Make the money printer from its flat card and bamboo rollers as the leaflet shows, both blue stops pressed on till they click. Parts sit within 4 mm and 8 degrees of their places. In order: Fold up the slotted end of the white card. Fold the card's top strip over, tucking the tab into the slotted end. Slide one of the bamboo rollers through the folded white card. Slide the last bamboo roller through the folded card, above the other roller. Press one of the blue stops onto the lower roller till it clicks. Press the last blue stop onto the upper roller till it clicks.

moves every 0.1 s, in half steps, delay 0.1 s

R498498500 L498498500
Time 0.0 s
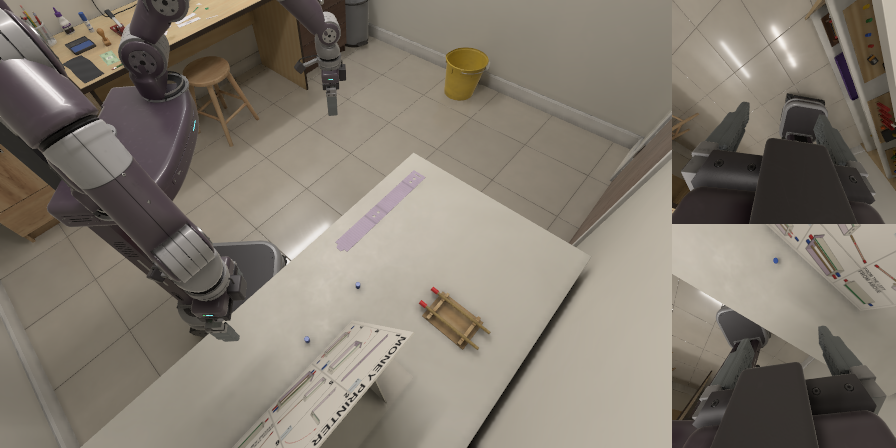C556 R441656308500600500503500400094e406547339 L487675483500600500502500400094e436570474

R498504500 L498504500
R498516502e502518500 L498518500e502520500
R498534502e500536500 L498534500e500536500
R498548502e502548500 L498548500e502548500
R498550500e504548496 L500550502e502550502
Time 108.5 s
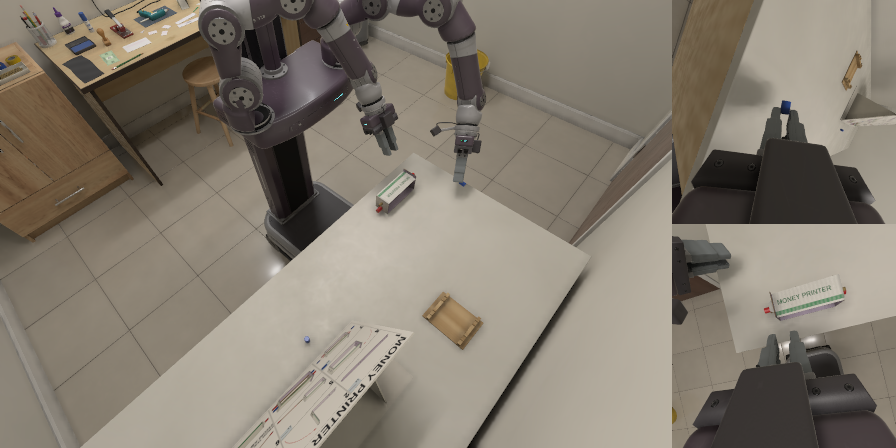C556 R529687438534587465423504436018e470580454 L579702420486571431464432436012e556602479

R474516444528550501500 L462490522493560469500
R474514444528552501500 L460490522493560469500
R474514444528552501500 L462490524493560469500
R474514444528552501500 L462490524492560467500
R474514446528552499500 L462492524492560467500
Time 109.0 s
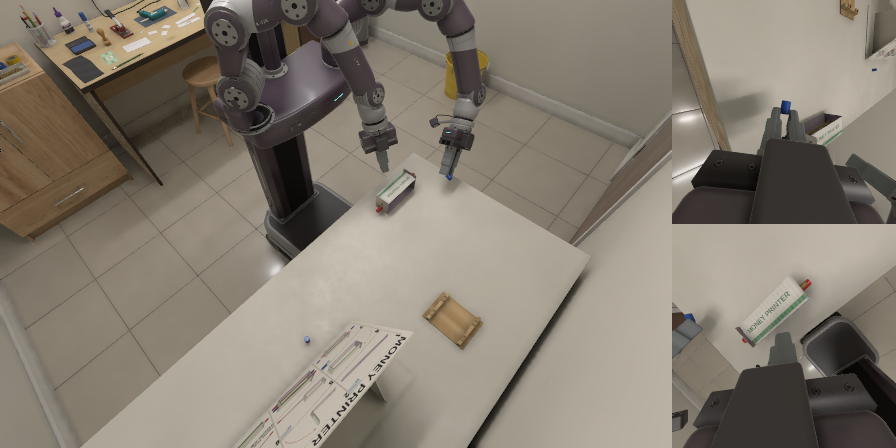C556 R523692424519595477403515480000e474578443 L570700426472573438421446472012e555599481

R474514446528552499500 L462492524493560469500
R476514446530552501500 L463492526495560468500
R478514446530552501500 L465490526494560466500
R478512446530552499500 L467490526492560467500
R478512448528552499500 L465492526493560469500
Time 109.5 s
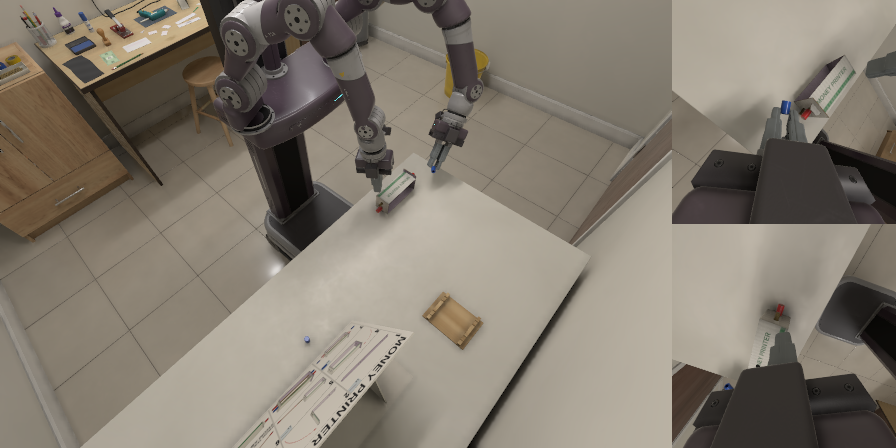C556 R517696409512599496406513530000e480577427 L561698433465579450407473523012e551594481

R479512450528550499500 L466492524493560469500
R479512454526548501500 L468492523495556470500
R484508461520538500500 L476492519495546474500
R489504473514526501500 L482496516496532482500
R495502488508514499500 L491496509497516490500
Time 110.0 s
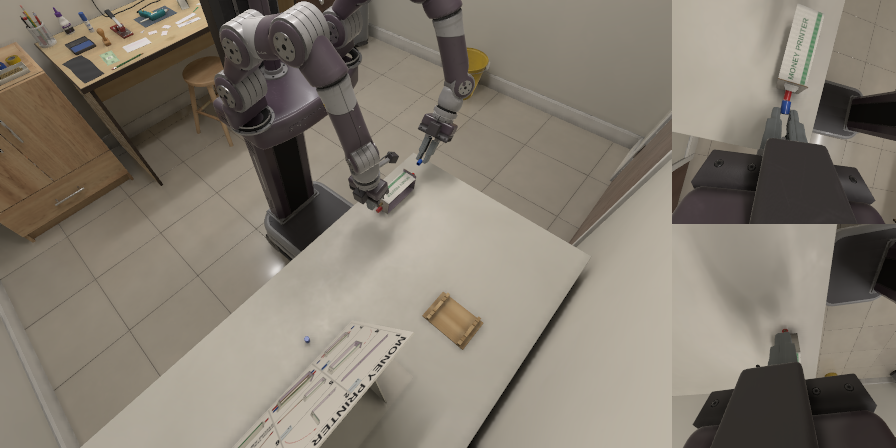C556 R513699398514598513425502567000e477582412 L554696438465586463425498566012e545588481

R498500498502504500500 L496498504500506498500
hold
hold
L498498500
hold
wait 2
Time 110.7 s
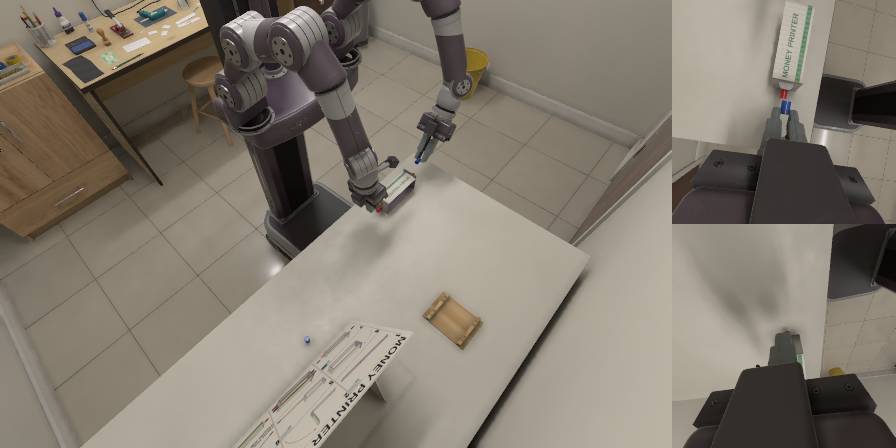C556 R513699397514598515428500569000e476583410 L553696439465587464428500569012e544587481

R500514502 L500514502
R500532504 L502530502500500498500
R501552508 L504548502
R503562508 L504558502
R505558510500502500500 L500556500
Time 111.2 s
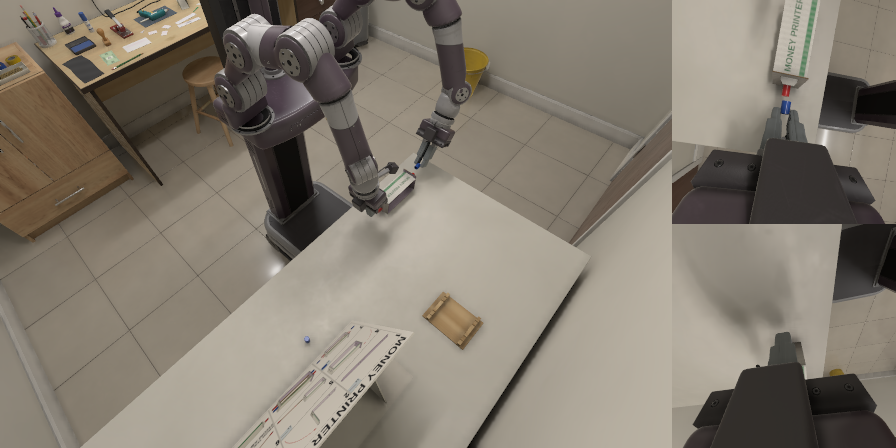C556 R513707398514598515428500569000e479588409 L554704439466587464428500569012e546592480

R505544512 L496544496502500498500
R505526512 L491524491
R505512510 L487510489
L491504493
R505510508
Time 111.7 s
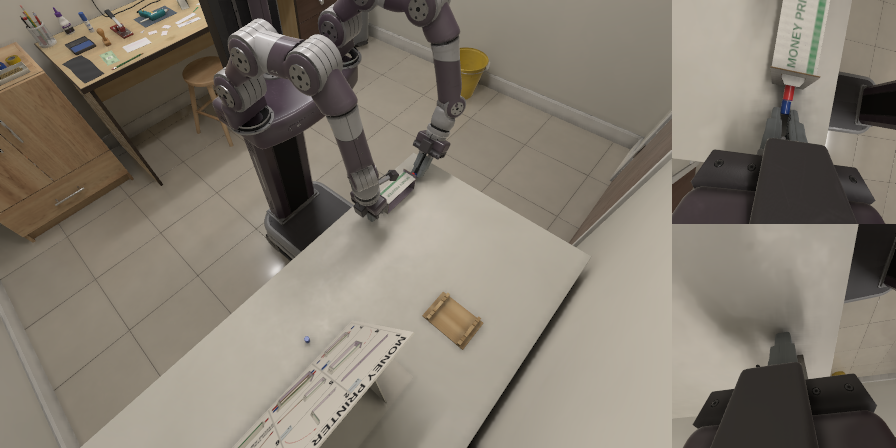C556 R514715399514598514429501570000e483595408 L552712437466588465428500570012e548600476

hold
L500498502
hold
hold
hold
hold
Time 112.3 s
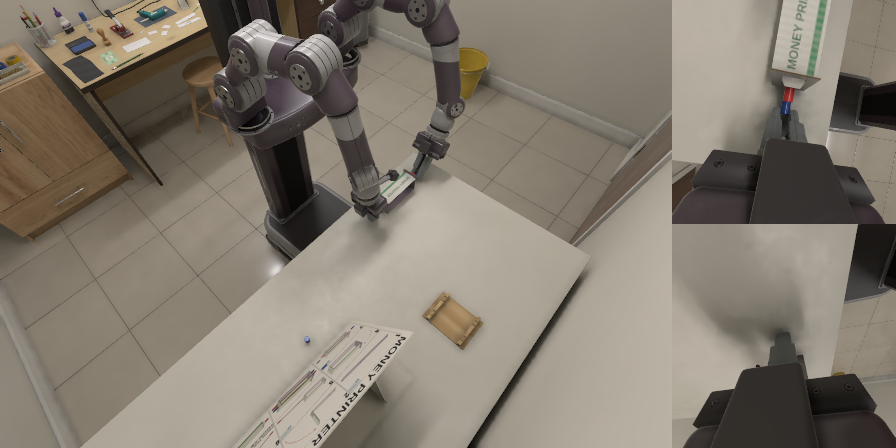C556 R514715399514598513429500570000e483595408 L552712437466587465428500570012e548600476

hold
L502500502
hold
hold
L502498502
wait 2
L498500498
L496500496
L493498495
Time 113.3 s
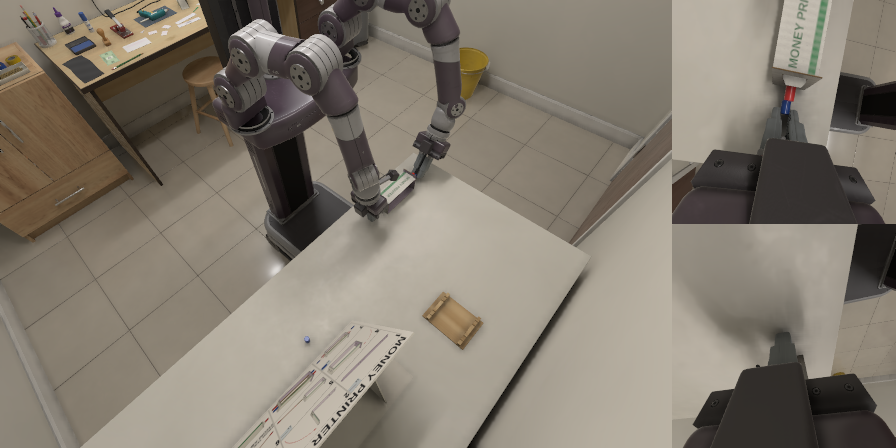C556 R514715399514598513429500570000e483595408 L552713437466587465428500570012e548600476

L493498495
L493498495
L496500496
L496500496
L496500496
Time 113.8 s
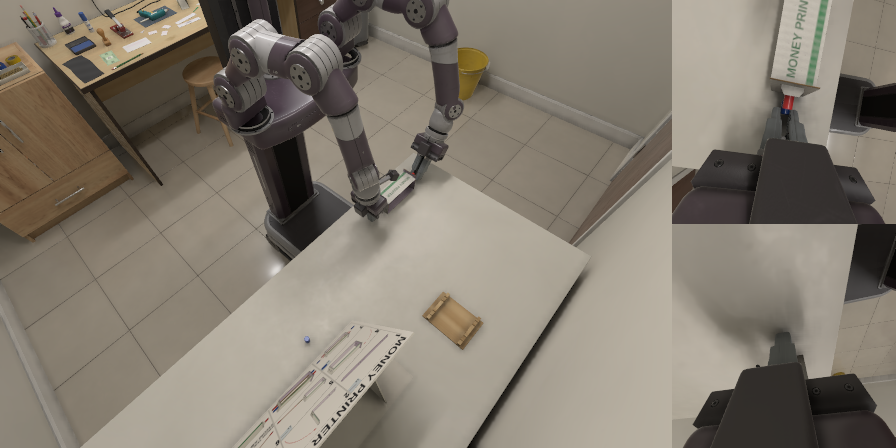C556 R514715399514598513429500570000e483595408 L551713435466588465428500570012e547600475

hold
L498500500
hold
hold
R507510509 L498498498
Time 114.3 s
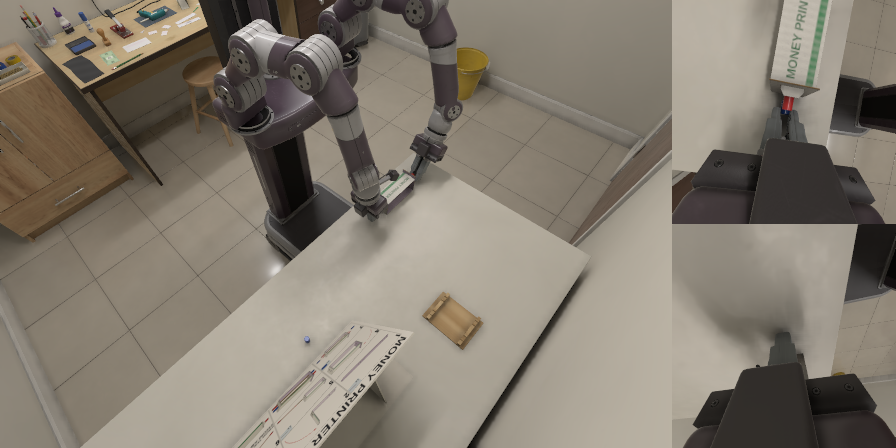C556 R514715399514598513429500570000e483595408 L550713434466587465428500569012e546600474

R509510511 L496498496
R511510513 L495500494
R511510513 L495500494
R511510513 L493500495
L491500493
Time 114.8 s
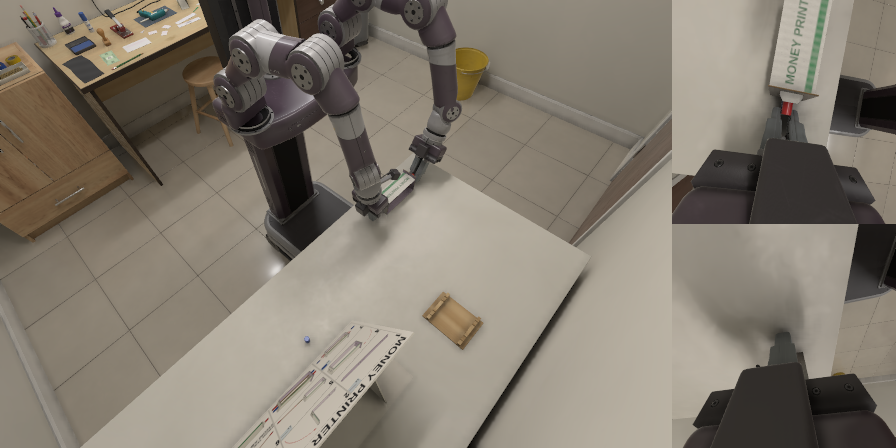C556 R515715400513598513429500570000e484595409 L549713433467588465428500569012e546600474

R509510511 L489500493
hold
hold
R505508508 L494502499
R500510504 L498502502
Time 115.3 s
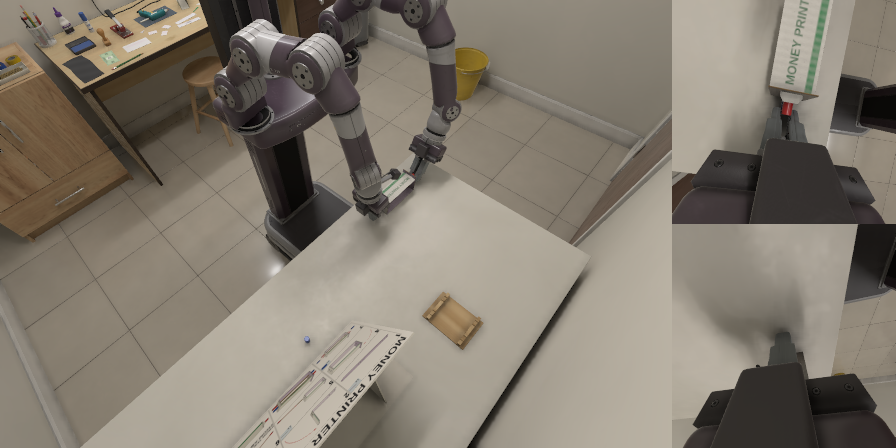C556 R515715400513598513429500570000e484595409 L549712433468588466428500569012e545600473

R498510502
hold
hold
hold
L500498500500500500514
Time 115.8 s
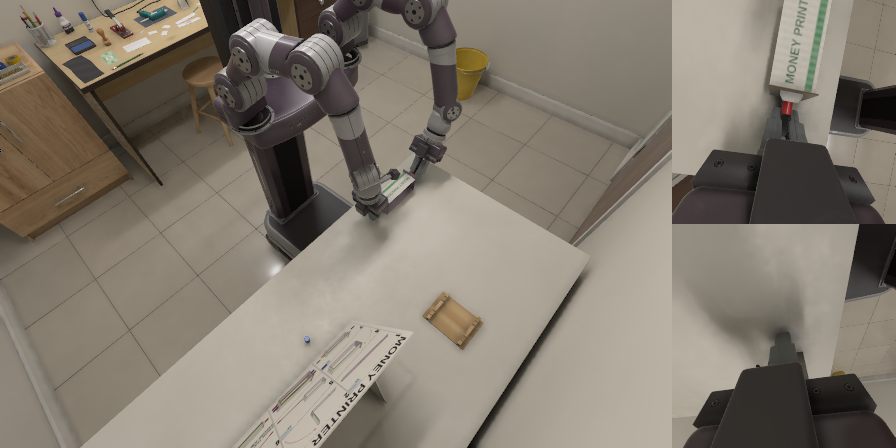C556 R515715400514598514428500570000e483595409 L549713434466587465428500569012e546600474

hold
hold
hold
L498500500
hold
hold
R498510502
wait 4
L498498498
hold
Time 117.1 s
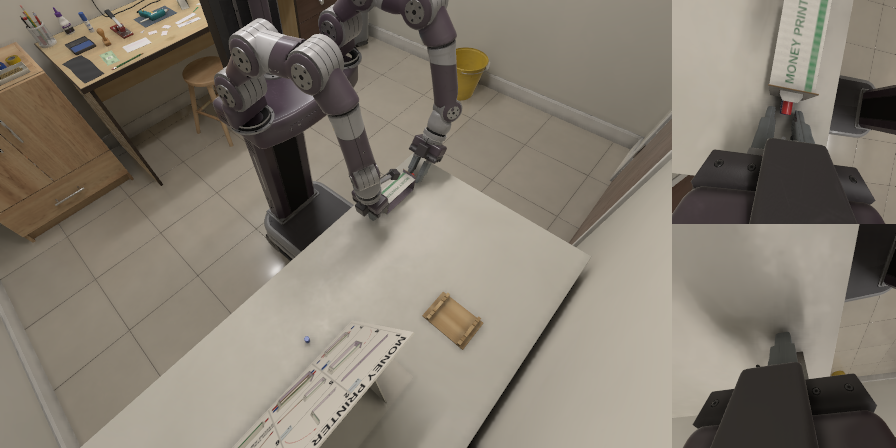C556 R515715400514598514428500570000e483595409 L549713434466587465428500569026e546600474

hold
hold
L507500507
Re500510498 L514500517e515498506
L516500518
L514500517
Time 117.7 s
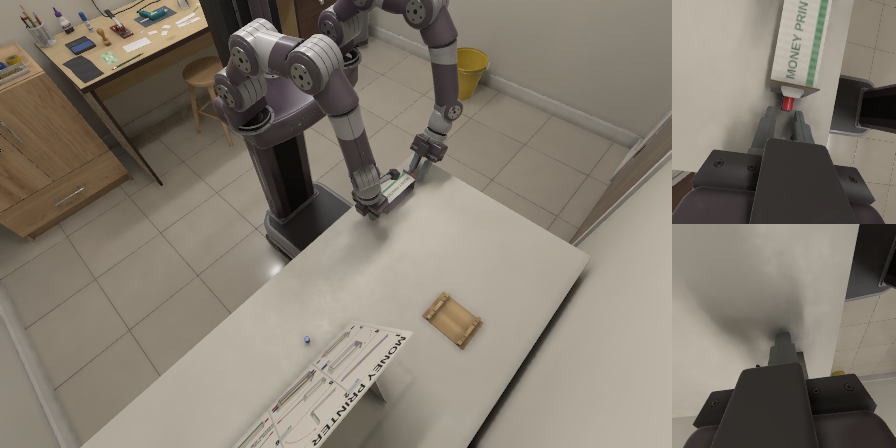C556 R515715400514598514428500570000e483595409 L550713435466587465428500569026e547600474

L509500511
hold
hold
hold
L498500500500500500474
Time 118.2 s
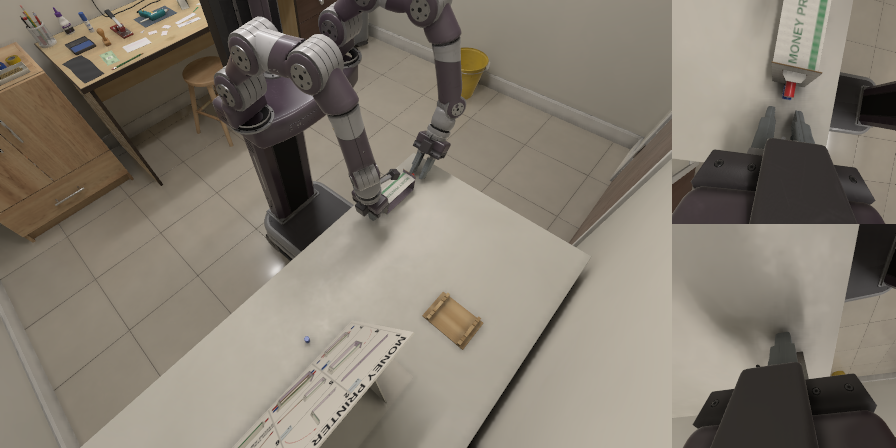C556 R515715400514598514428500570000e483596409 L553713437466587465428500569026e549600476

hold
hold
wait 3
L498498498
L495498494
L493498493
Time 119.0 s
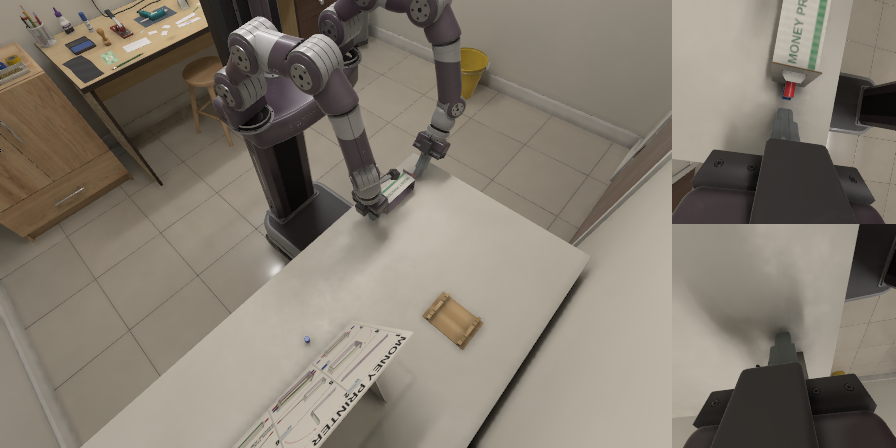C556 R515715400514598514428500570000e483596409 L552713437466587465428500569000e549600476

L493500493
L493500495
L493500495
L493498493
L493498493
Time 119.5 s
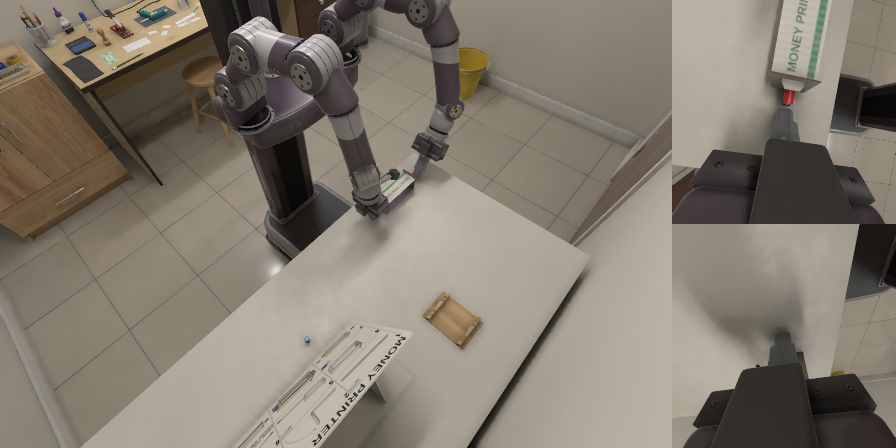C556 R515715400514598514428500570000e483596409 L551713436466587465428500569000e548600475

L493498495
R500500500500500500500 L498500500
hold
hold
hold
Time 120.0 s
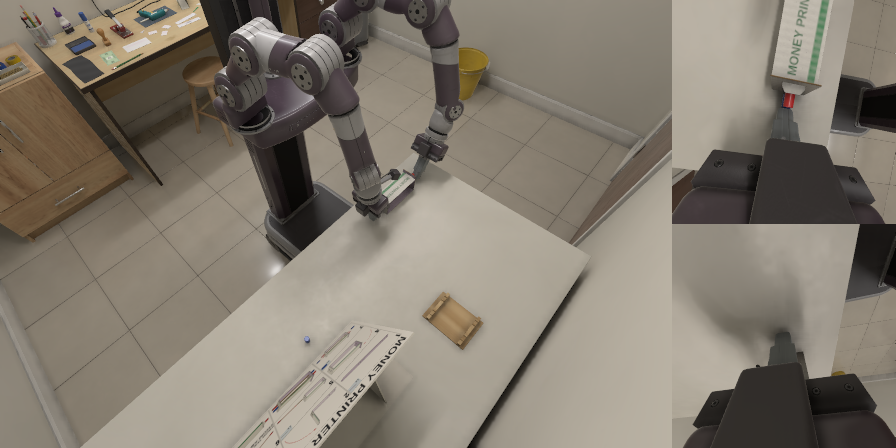C556 R515715400514598514429500570000e483595409 L551713435466587465428500569000e547600474

hold
hold
R500500504 L496498498
R503500506 L494498497
R505500510 L489500493
R507498511 L487500491
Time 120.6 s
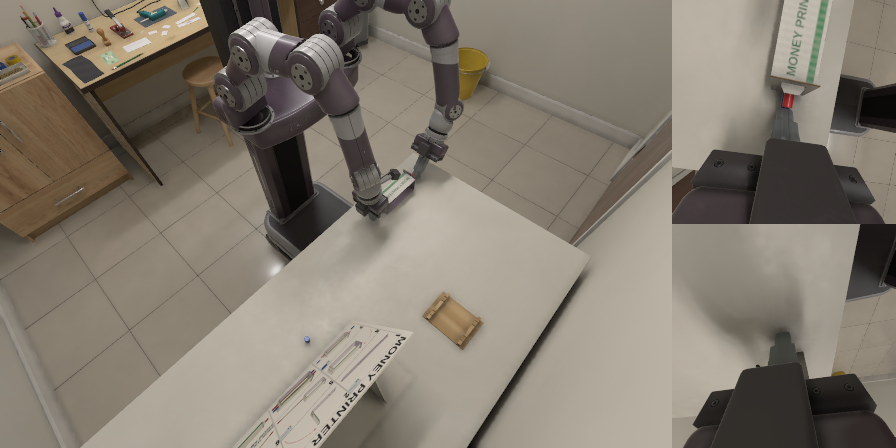C556 R515715400514598514429500570000e483595409 L551713435466587465428500569000e547600474

hold
hold
hold
hold
R496500498 L502498504
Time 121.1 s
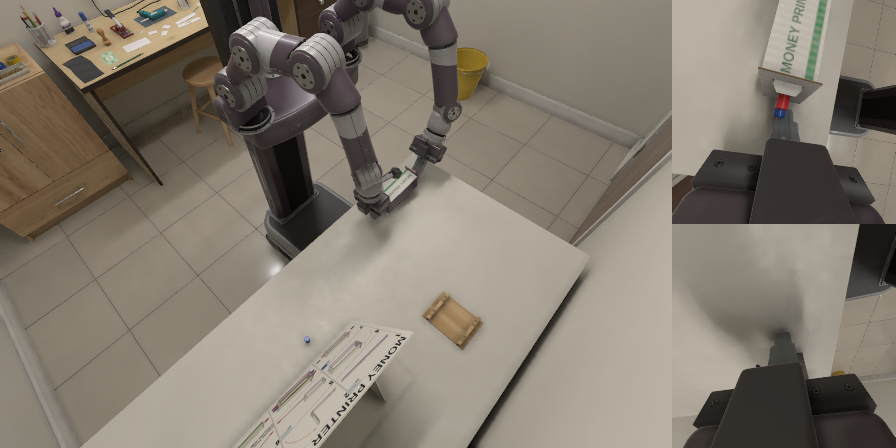C556 R516715401514598514428500570000e484595410 L549713434466587465428500569000e546600473

R493500495 L505498506
R493500495 L505500508
R493500495 L505500506
R494500497 L502498504
hold
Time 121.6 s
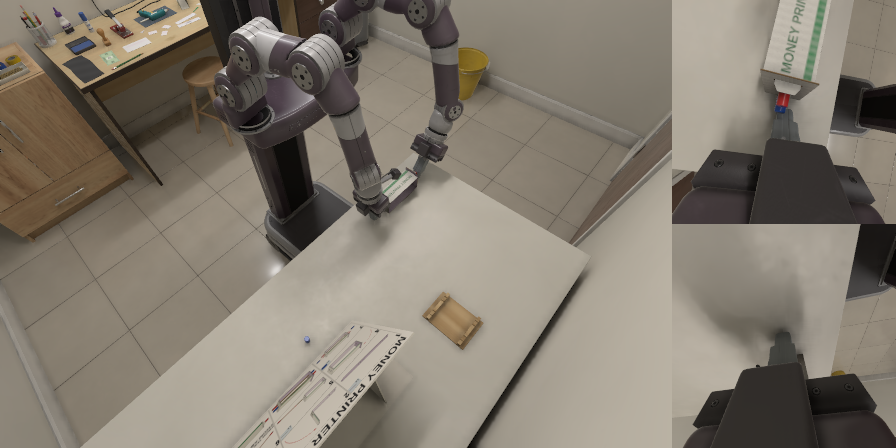C556 R516715400514598514428500570000e483595409 L550713435466587465428500569000e547600474

hold
hold
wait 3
R498496500 L500498504
R496494498 L503498506
R498492498 L503498508
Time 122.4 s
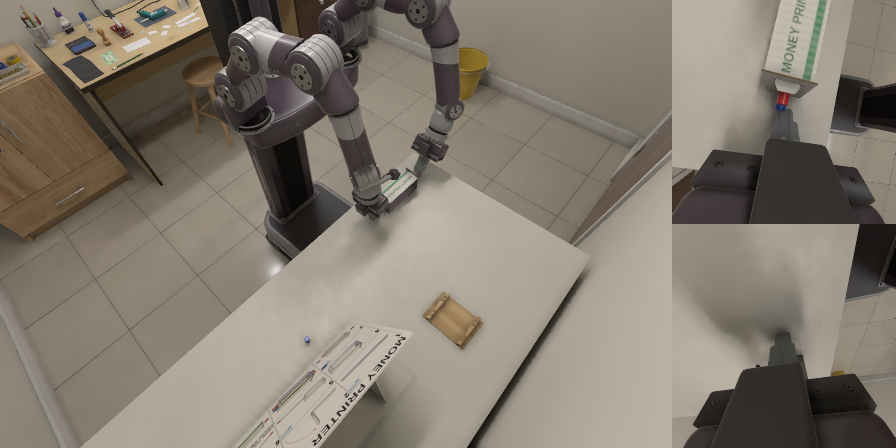C556 R515714400514598514428500570000e483595409 L551713435466587465428500569000e547600475

R498494498 L505498508
R498494500 L505496508
R496494500 L505496506
R496494500
hold
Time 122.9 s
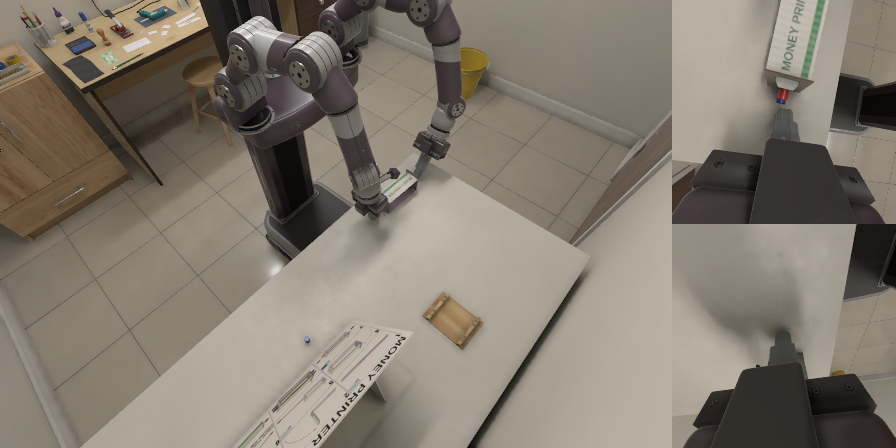C556 R515713399514598514429500570000e482594409 L552712437466587465428500569000e548600476

hold
hold
L500498504500500500530
L503496506
L503496506
hold
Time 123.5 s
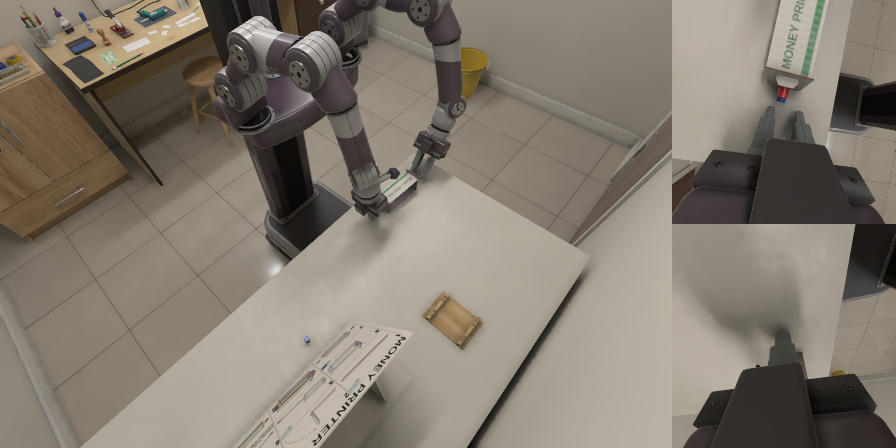C556 R515713399514598514428500570000e482594409 L553712437466587465428500569030e548600476

hold
hold
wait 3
R500498504500502500500 L499500494500504500500
R501498506500506500500 L501502488498510500500
R501498506502506500500 L498502484498510500500
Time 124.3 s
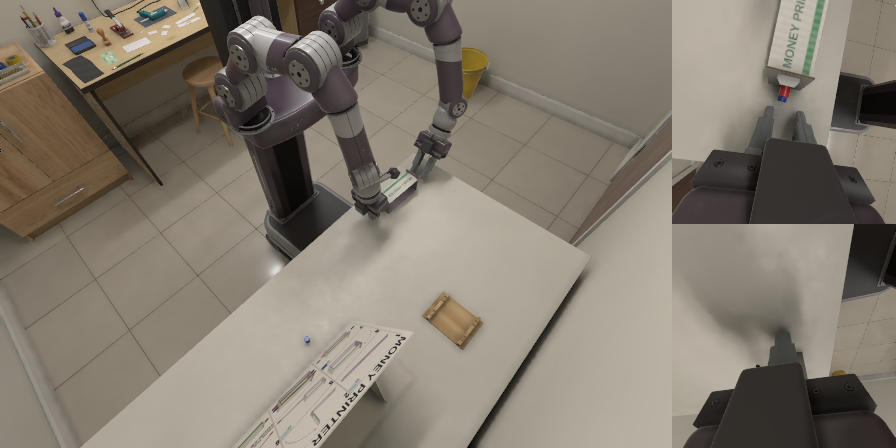C556 R515713400514598514429500571000e482594409 L553712437465587465429500571030e549600476

R501498506502504498500 L494500485
R503498506 L489500487500502500500
R503498506500502500500 L489498491
R500498504 L491498495
hold
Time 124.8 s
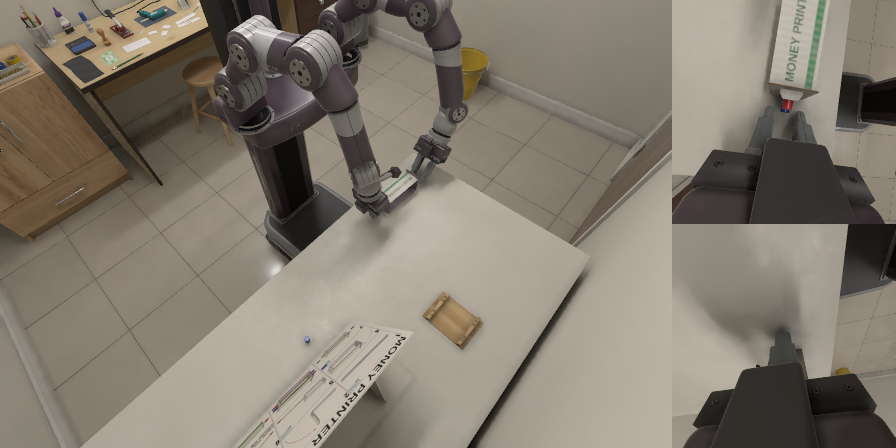C556 R516713401515598515432500573000e482594410 L552713433464587466432500574030e548601473

hold
hold
L500498502500500500470
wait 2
L498498500
hold
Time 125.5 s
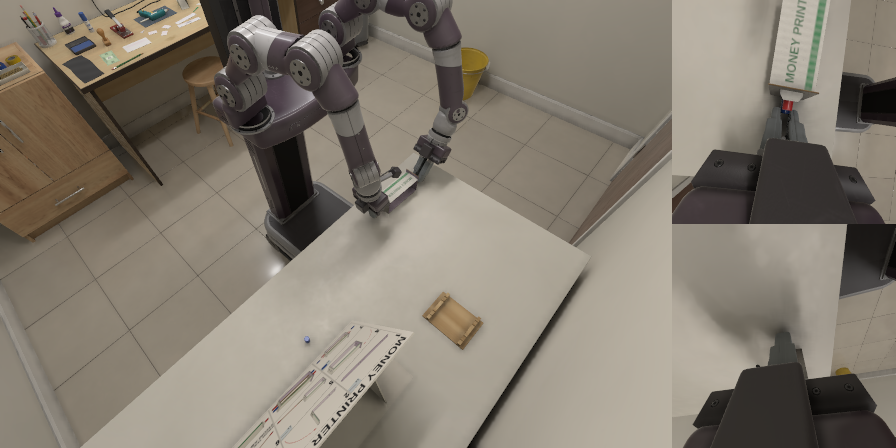C556 R516713401515598515432500573000e482594410 L552713433464587466432500574012e548601473

hold
hold
R500498502 L496498498
R500498504 L494498497
R503498506 L491498495
R505498506 L487500493
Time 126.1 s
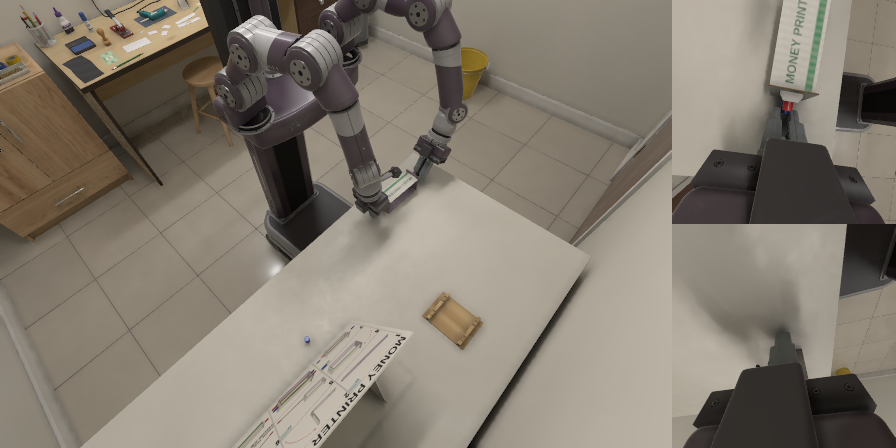C556 R516713401515598514432500573000e482594410 L552713433464587467432500574012e548601473

R507498507 L485500492
R509498509 L483500492
L483500492
L485500492
hold
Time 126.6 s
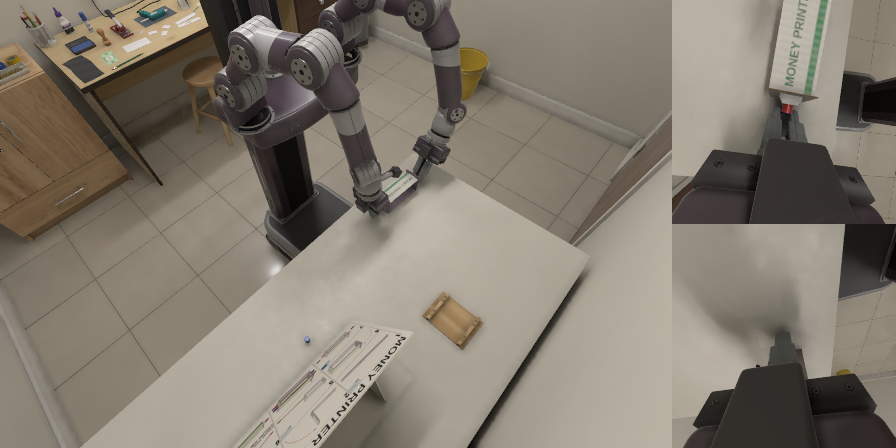C556 R515713401514598513432500573000e483593410 L551712432465588467432500573012e547600473

hold
R505498506 L489500495
R502498502 L492500499
R500498500 L494502501
R498498498 L496500502
R496498498 L498498502498500502500
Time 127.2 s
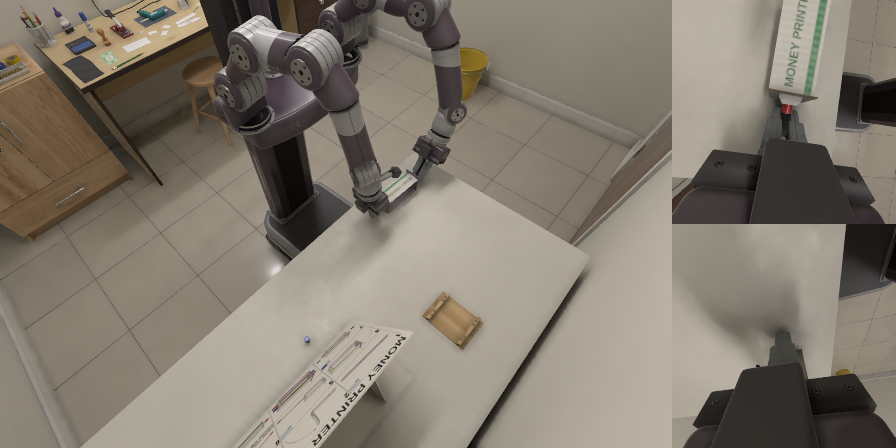C556 R515713401514598514432500573000e483594410 L551713432464587467432500574012e547601473

hold
hold
hold
L498500500500500500514
hold
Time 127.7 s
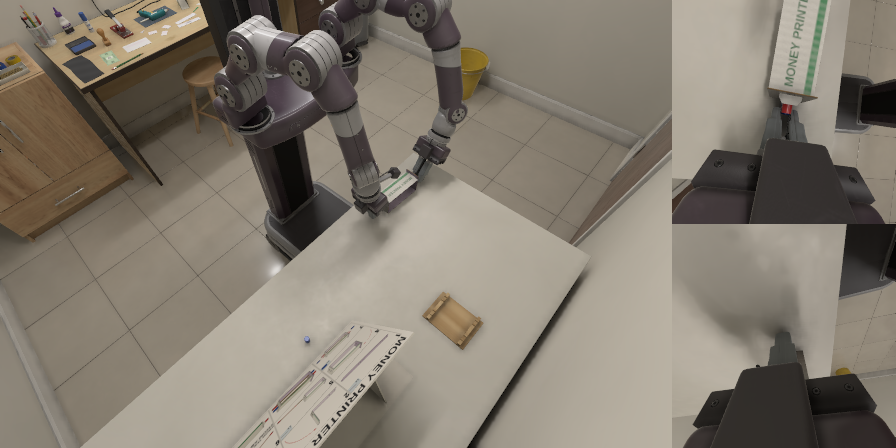C556 R515713400515598515432500573000e482594409 L551713433463587466432500574012e548601473

hold
hold
L500498502
hold
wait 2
R489488491500500500530 L509488511
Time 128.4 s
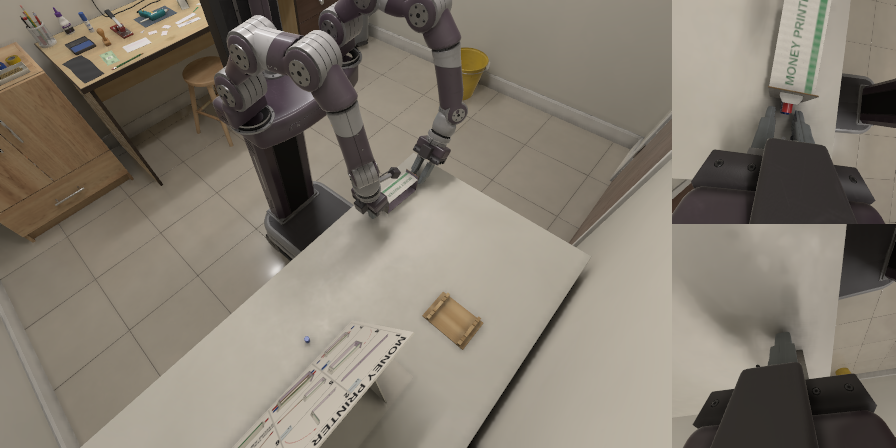C556 R515713400515598515432500573000e482594409 L551713433463587466432500574026e548602473

R478476482 L518476520
R473456477 L523456524
R474444481 L520442522
R480448486 L516448516
R489464491 L507464509
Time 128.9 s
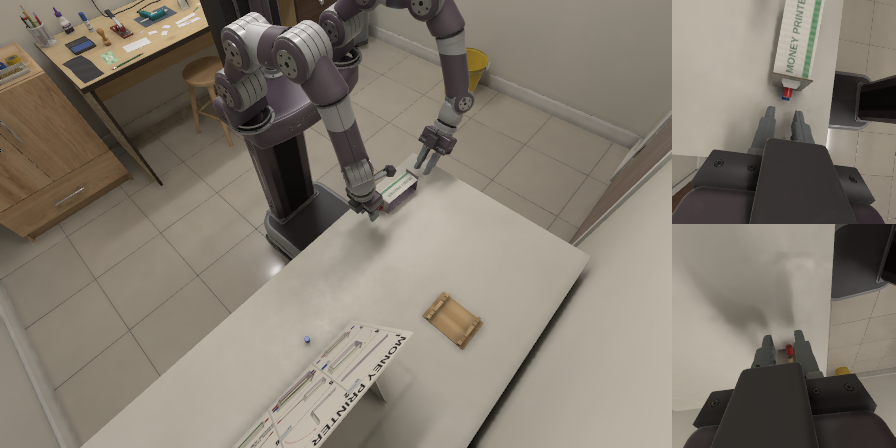C556 R510705396515598515432500573030e477587408 L556705437463587466432500573026e548595478

R496480496 L504482504
hold
L498498502
hold
B500501499
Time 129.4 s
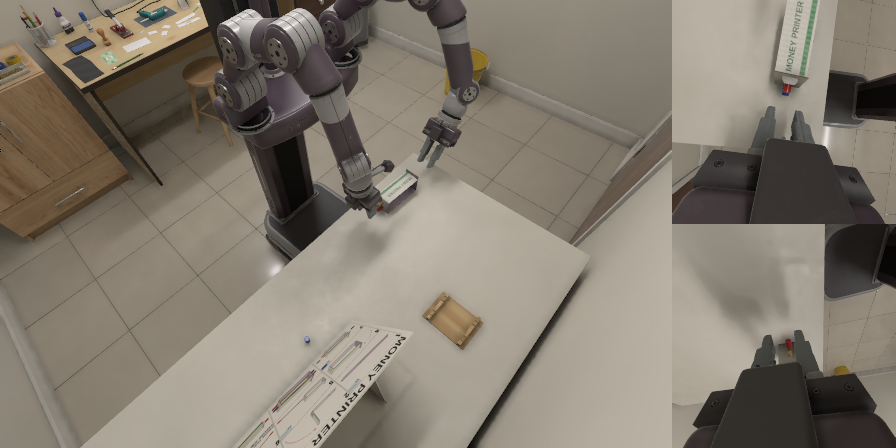C556 R509700395515598515432500573030e474583409 L557700438463587466432500574026e548592479

B502509490
B505521475
B507529466
B505526470
B502514485
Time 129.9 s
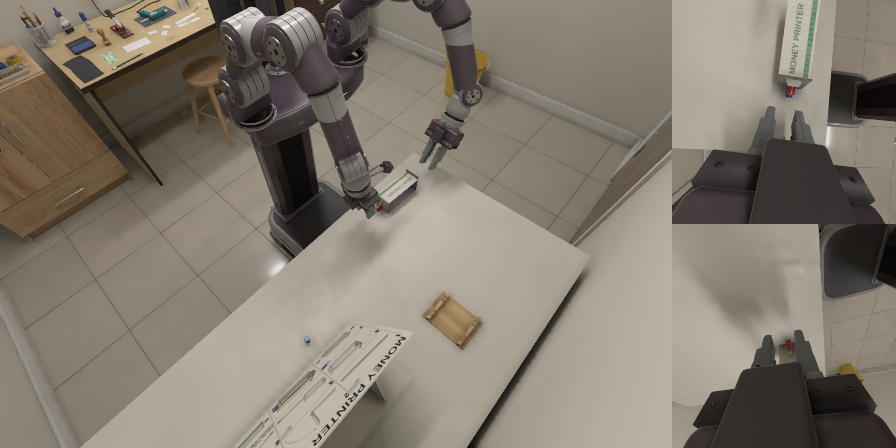C556 R509700395516598514436500577030e476583412 L559700436461587469437500577026e553592478

R492498499
R487498495500500498500
hold
hold
L504500504
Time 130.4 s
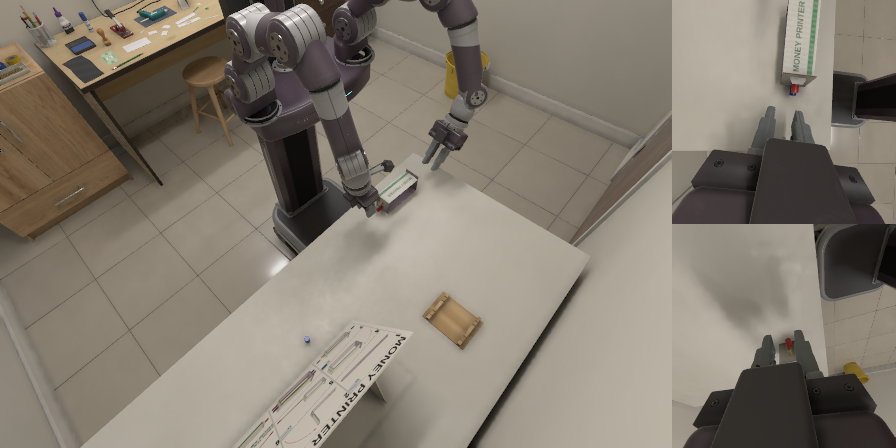C556 R509700396517598513438500579030e476583413 L560700435461587470439500579026e555592477

hold
hold
hold
hold
R498498498500502498500
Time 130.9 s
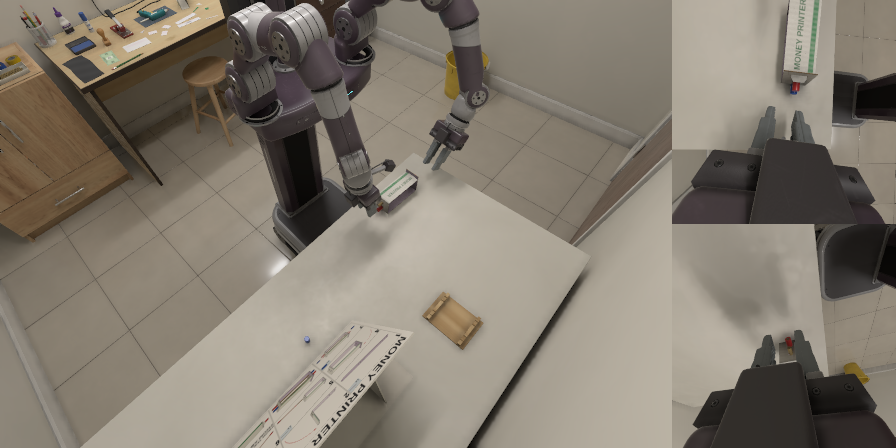C556 R510700396516598513438500578030e476583413 L561700435460587469439500579026e555592477

R490500483499510494500
R480502462497522488500
R469502435496536478500
R459502416495546472500
R451502403495552468500
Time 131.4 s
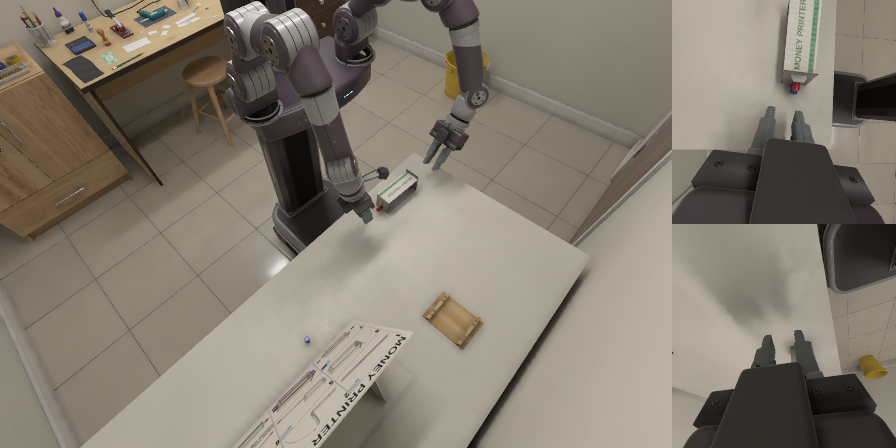C556 R506701389526596509451506587030e470584410 L561700435460586469439500579026e555592477

R451504399492554467500
R451504395492556467500
R449502395492558467500
R447500395492558467500
R447500395492558467500
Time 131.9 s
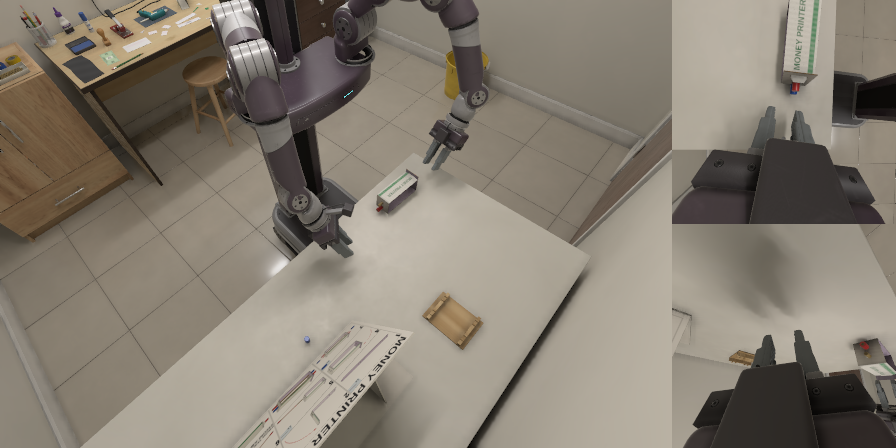C556 R493702359553583481507518598030e450596404 L561700435460587469439500579026e555592477

R447500395492556467500
R444500393492556467500
R442500393494558466500
R443500395494558466500
R445500401493554469500
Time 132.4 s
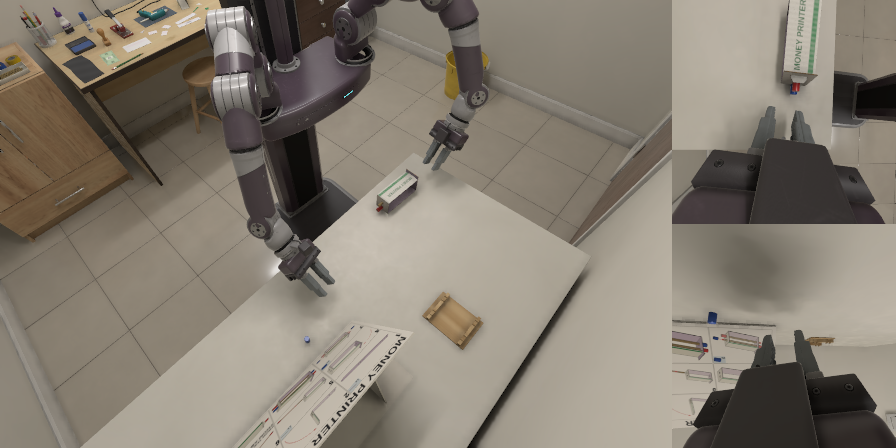C556 R480703334558566452553513584030e442607400 L561700435460587469439500579026e555592477

R448500409493550471500
R458498430493540477500
R471498453496528484500
R488496477497516492500
hold
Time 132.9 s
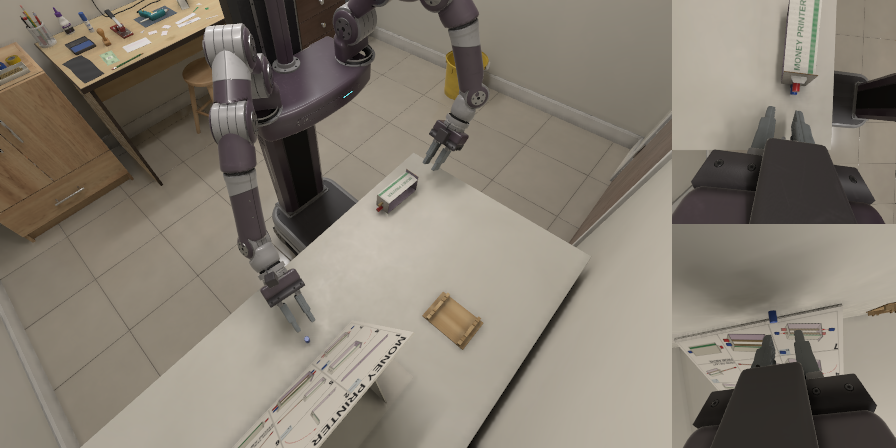C556 R468704313548551429582500557030e438618396 L561700435460587469439500579026e555592477

hold
hold
R500498502
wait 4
R502498504
hold
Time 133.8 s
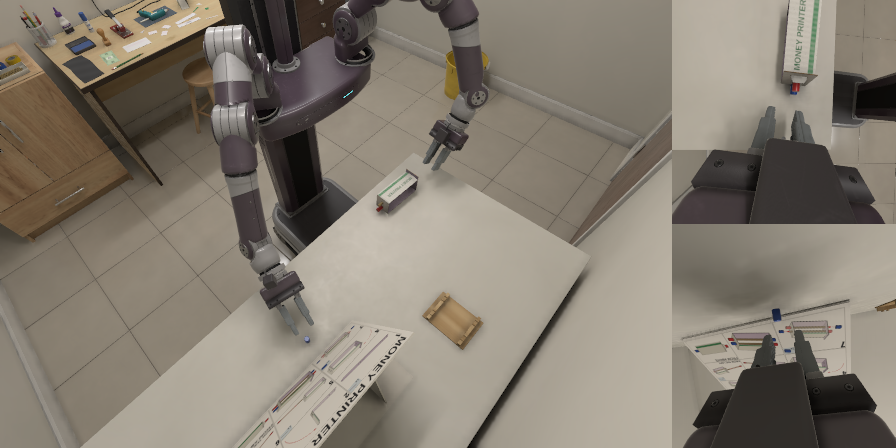C556 R468703312547550427584500554030e438619396 L561700435460587469439500579026e555592477

hold
hold
R498508496
R495518490
R499522486
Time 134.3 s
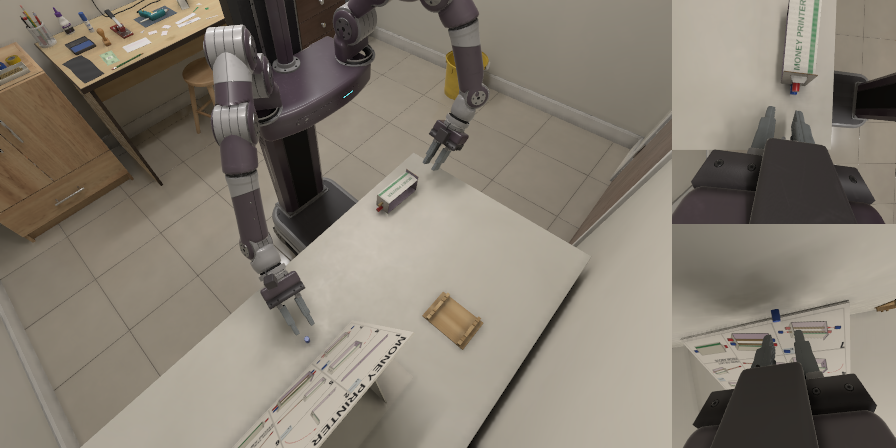C556 R468704312547550427584500554030e438620396 L561700435460587469439500579026e555592477

R504520485
R509518487
R509514489
R506506495
hold
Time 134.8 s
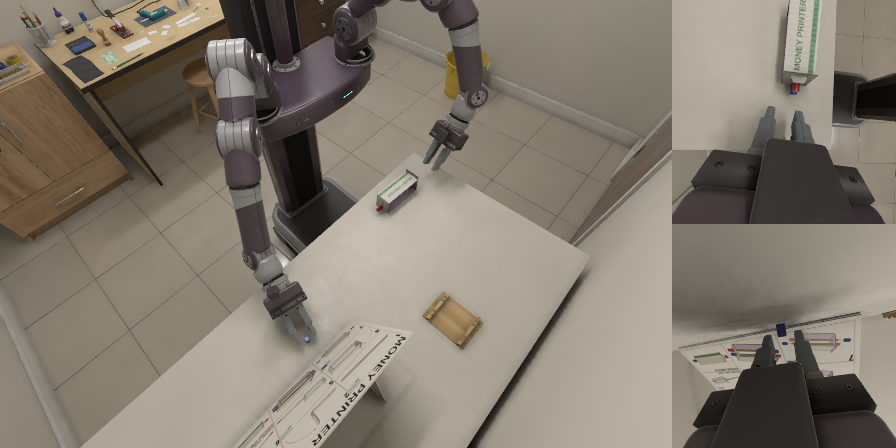C556 R469710308547550427584500554030e439626393 L561700435460587469439500579026e555592477

hold
hold
hold
R500498500500500500470
hold
hold
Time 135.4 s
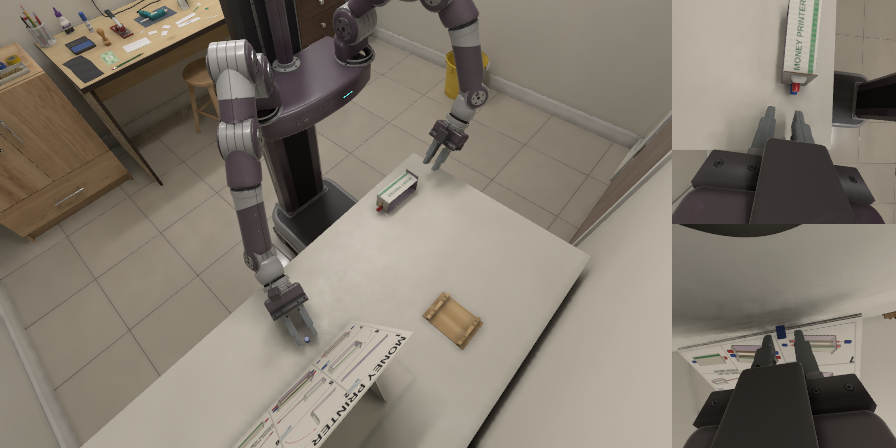C556 R469710308547550427584500554029e439627393 L561700435460587469439500579026e555592477

hold
hold
hold
R498476502 L498498502500500500474
R501456506498496502500 L498496502
R510450521490480515500
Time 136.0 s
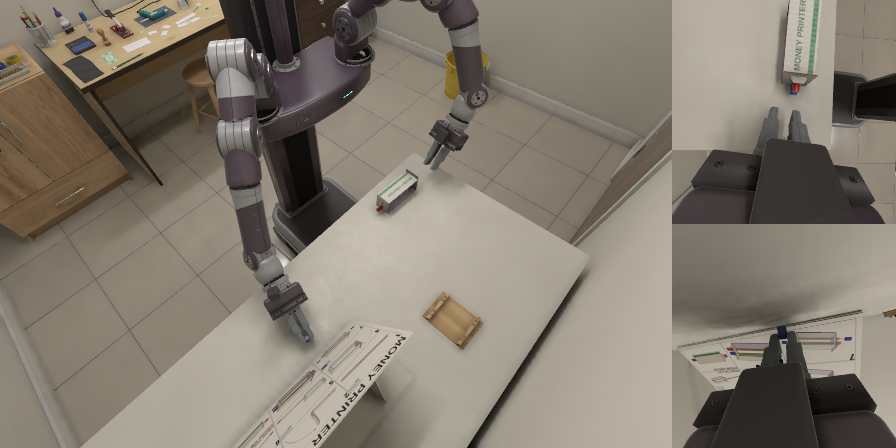C556 R469707307547550427584500554012e439626393 L560700435460587470439500579003e555592477

R522458536481462528500 L498496504
R529472547476450537500 L498496504500498500500
R530486551472446539500 L498496502
R530492551472444537500 L498496502
R530492551472444537500 L498496502
